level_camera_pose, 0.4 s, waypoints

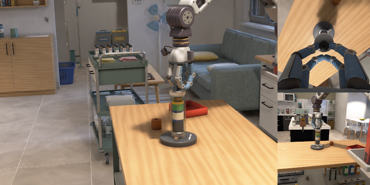R 143 358 1590, 0 100 0, 68 0 73, 20, tips 18 -17 146, 18 19 147, -18 6 142, -18 -6 142. Camera 572, -1 23 97, 100 3 0
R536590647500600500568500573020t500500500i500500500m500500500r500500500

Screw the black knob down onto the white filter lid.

R536590648500600500562500578023t500498500i500501500m500502501r500498501
